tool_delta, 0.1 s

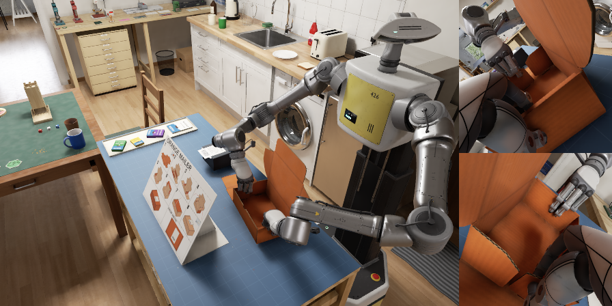R 56 944 1017, -5 100 -2, 35 0 -94, 0, tips 18 43 122, 20 57 123, 7 49 67, -11 46 60. L 151 945 801, -12 97 21, 32 24 -92, 3, tips 18 -44 132, 25 -63 135, 6 -63 135, -11 -48 60. Base. Camera 992, -1 59 81, 100 1 0

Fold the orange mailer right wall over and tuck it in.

R498501503500501500500t504528485i505477484m500500500r500500500 L503504520500505498497t504465481i498518492m499517491r500501500 B500500500
